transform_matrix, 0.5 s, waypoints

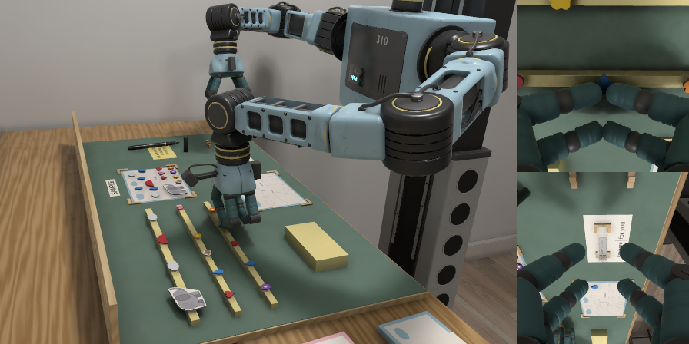R 337 -278 132, 0 26 -97, -100 0 0, 28, tips 19 -22 131, 19 22 131, -19 22 131, -19 -22 131. L 458 128 19, -6 0 -100, 0 -100 0, 2, tips 19 10 109, 19 -9 109, -19 -7 109, -19 7 110. Base. Camera 737 875 451, -36 -85 -37, -93 37 5
right matrix: 0.004 -1.000 -0.005 0.337 -0.966 -0.005 0.259 -0.278 -0.259 0.004 -0.966 0.132; gripper: 0.028; thumb: 0.019 -0.022 0.131; index: 0.019 0.022 0.131; middle: -0.019 0.022 0.131; ring: -0.019 -0.022 0.131
left matrix: 0.998 -0.004 -0.065 0.458 -0.004 -1.000 0.003 0.128 -0.065 -0.003 -0.998 0.019; gripper: 0.002; thumb: 0.019 0.010 0.109; index: 0.019 -0.009 0.109; middle: -0.019 -0.007 0.109; ring: -0.019 0.007 0.110
base: 0.000 0.000 0.000

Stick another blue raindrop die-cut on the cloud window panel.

right matrix: 0.003 -1.000 -0.005 0.337 -0.966 -0.005 0.259 -0.278 -0.259 0.004 -0.966 0.132; thumb: 0.019 -0.023 0.132
left matrix: 0.998 -0.004 -0.066 0.448 -0.004 -1.000 0.003 0.111 -0.066 -0.003 -0.998 0.036; gripper: 0.000; thumb: 0.019 0.006 0.107; index: 0.019 -0.006 0.107; middle: -0.019 -0.005 0.106; ring: -0.019 0.005 0.107
